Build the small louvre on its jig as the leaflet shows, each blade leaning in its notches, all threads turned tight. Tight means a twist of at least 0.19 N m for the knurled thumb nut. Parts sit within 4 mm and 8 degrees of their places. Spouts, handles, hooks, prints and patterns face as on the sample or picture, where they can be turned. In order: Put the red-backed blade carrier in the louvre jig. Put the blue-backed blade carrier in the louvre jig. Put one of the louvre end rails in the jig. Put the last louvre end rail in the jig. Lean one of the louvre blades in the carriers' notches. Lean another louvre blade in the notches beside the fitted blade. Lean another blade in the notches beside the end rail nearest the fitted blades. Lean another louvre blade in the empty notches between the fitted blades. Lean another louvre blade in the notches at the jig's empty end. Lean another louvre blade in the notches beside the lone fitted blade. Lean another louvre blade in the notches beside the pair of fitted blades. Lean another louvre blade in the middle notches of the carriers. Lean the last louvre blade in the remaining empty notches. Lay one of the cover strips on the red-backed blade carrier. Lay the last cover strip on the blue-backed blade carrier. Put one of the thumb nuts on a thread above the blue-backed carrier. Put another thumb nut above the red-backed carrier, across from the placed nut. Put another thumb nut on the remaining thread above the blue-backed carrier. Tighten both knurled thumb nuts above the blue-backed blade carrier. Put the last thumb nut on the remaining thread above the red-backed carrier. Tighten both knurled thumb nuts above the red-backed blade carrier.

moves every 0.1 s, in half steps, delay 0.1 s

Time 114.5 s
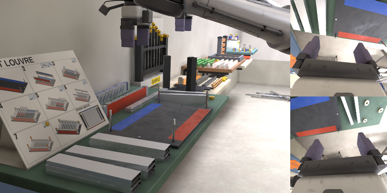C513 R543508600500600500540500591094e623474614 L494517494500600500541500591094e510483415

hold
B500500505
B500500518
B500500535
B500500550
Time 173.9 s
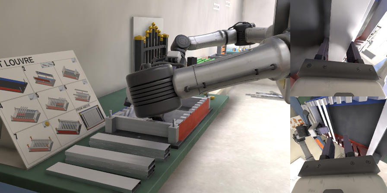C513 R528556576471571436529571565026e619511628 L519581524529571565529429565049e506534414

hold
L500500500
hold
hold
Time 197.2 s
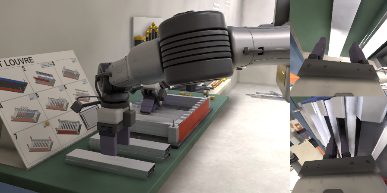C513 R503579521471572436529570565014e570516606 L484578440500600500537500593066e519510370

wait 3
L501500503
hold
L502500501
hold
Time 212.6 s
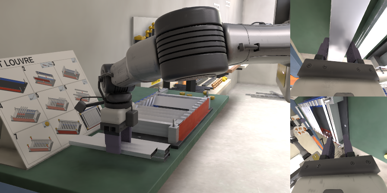C513 R547556618471571436529571565026e639511629 L486577445501600504538496592049e518508372

L543454599516502493500
L545466604517502491500
L545474607517500491500e470492561
L545478607516500493500
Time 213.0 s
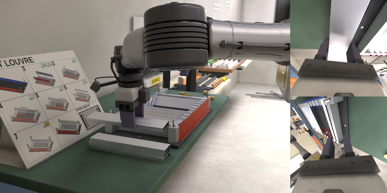C513 R547556618471571436529571565026e639511629 L495568466507599515538484591049e513506380

L545482607518500494500
L546488605519500493500
L546490605519500493500
L547490608516502493500e478510578
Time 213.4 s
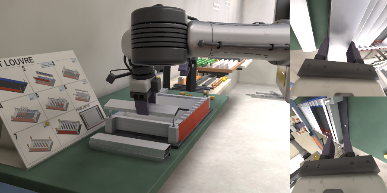C513 R547556618471571436529571565026e639511629 L505564489512596527537471588049e507506394

L546490610516502493500e482506580
L546490610518500494500e486508585
L545492607518500494500e490514583
L546488605518500494500e495512581
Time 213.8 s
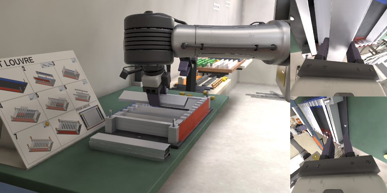C513 R547556618471571436529571565026e639511629 L515562512516591538536459584049e503509412

L545490607519500493500e499516583
L545490607519500493500
L545492607516500493500
L545488607518500494500
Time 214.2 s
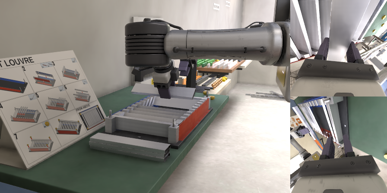C513 R547556618471571436529571565026e639511629 L525560535521585548533447578049e502512430

L545490607518500494500e517520588
L543492606518500494500e522516588
L544500609518500494500e527522587
L543508606518500494500e533530585
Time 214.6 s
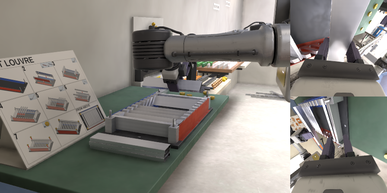C513 R547556618471571436529571565026e639511629 L534559558525577558531437571049e506516449

L540524597515500495500
L531538580509500496500
L519542549505500499500
L506536520
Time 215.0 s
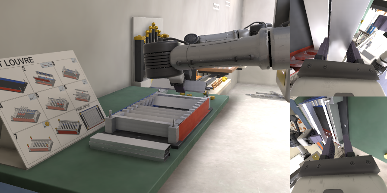C513 R547556618471571436529571565026e639511629 L543564577529571564528430565049e513524466

L498524503
hold
hold
hold
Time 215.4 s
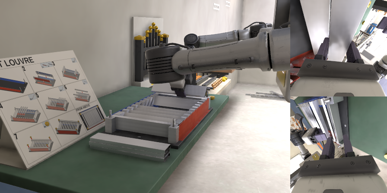C513 R547556618471571436529571565026e639511629 L543568578528571565529429565049e515528468

hold
hold
L497500498
hold
hold
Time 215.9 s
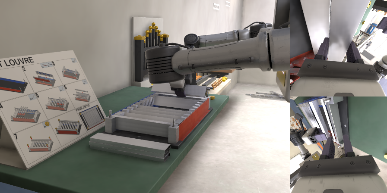C513 R547556618471571436529571565026e639511629 L543568578528571565529429565049e515528468

hold
L498504496
L495512490
L490524478
L486532468
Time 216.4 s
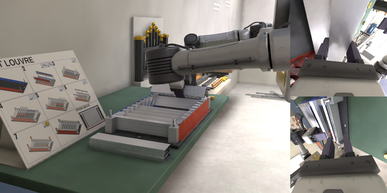C513 R547556618471571436529571565026e639511629 L542569577528571565529429565049e515528467

L483538462e487516467
L483540462
L486534468
L488526477
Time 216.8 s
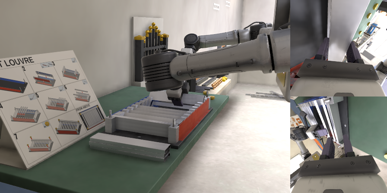C513 R547556618471571436529571565026e639511629 L539577570528571565529429565049e513532460

L493518484
L496512491500500500510
L498504496500500500505
hold
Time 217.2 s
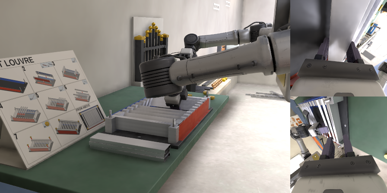C513 R547556618471571436529571565026e639511629 L537582566528571565529429565049e512535456

hold
L498502499
hold
hold
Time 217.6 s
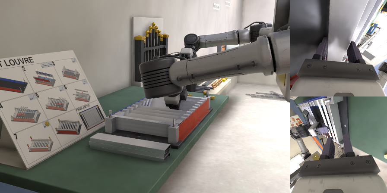C513 R547556618471571436529571565026e639511629 L537582566528571565529429565054e512535456

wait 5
L502498501
hold
hold
hold
L495488490
L490472478500500500512
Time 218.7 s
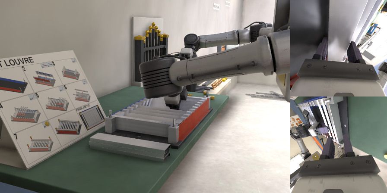C513 R547556618471571436529571565026e639511629 L537582566528571565529429565054e512535456

L485444470496500502500
L482426461490500505500e476434474
L473438440484500507500e474430458
L463466414479500508500e475442441
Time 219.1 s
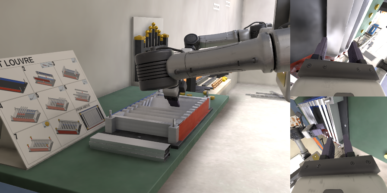C513 R547556618471571435529571565026e639511629 L535571560527573562530432567063e508527451

L458490395476500509500e479456431
L455502389475500511500e482462421
L453508388475500511500e487464422
L452506387475500511500
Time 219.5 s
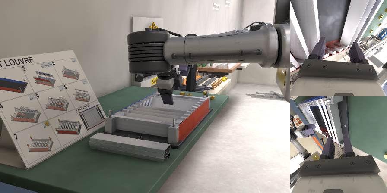C513 R547556618471571435529571565026e639511629 L526567539521584550534446577066e503516437

L452506387475500511500
L452506387476498509500
L453506388476498509500e503470425
L453506388473500509500e506468431
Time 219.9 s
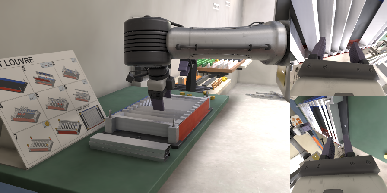C513 R547556618471571436529571565026e639511629 L516568516514593535537462585066e502510420

L452506387473500509500e510468429
L453508385475500511500
L453504385475500511500
L453504388475500511500
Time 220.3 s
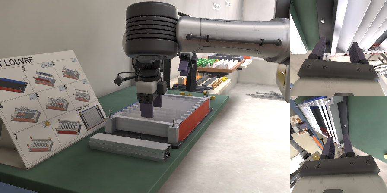C513 R547556618471571436529571565026e639511629 L507569492507598518538481590066e504504404

L454514395478500510500
L459524405481500507500e518496448
L474530435488498504500
L487530467
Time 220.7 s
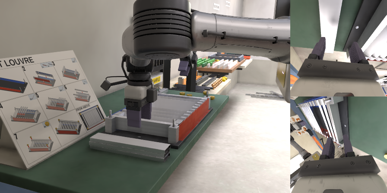C513 R547556618471571436529571565026e639511629 L497571470501600502539498592066e508502391

L495520490
hold
hold
L500500500
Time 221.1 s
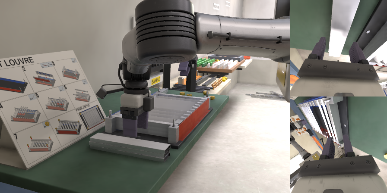C513 R547556618471571436529571565026e639511629 L496575465500600500538500592066e509504388

L500502500
L500512500
L500524500
L500536500
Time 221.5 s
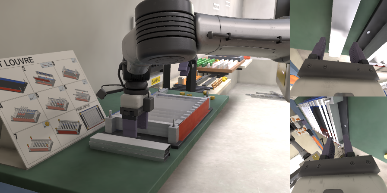C513 R547556618471571436529571565026e639511629 L496576465500600500538500592066e509504389

L500542500500502500489
L500534500
L500522500500500500500
L500510500
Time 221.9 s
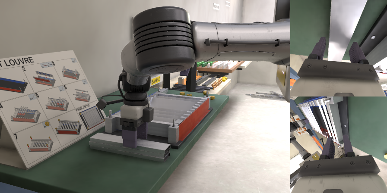C513 R547556618471571436529571565026e639511629 L496584465500600500539500592064e508508390

hold
hold
L500500500500500500486
hold
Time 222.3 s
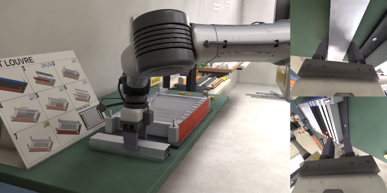C513 R547556618471571436529571565026e639511629 L496585465500600500539500592055e508509390

hold
hold
L498500499500500500491
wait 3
L500484500
